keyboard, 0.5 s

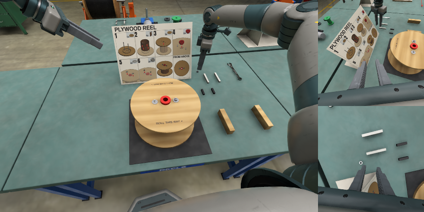R 237 508 689, -1 100 -2, -25 -2 -97, 34. L -233 278 517, 56 74 36, 54 0 -84, 29. Base. Camera 1449, 0 79 61, 100 0 0

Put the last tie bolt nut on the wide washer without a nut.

R> d4 f9 w20
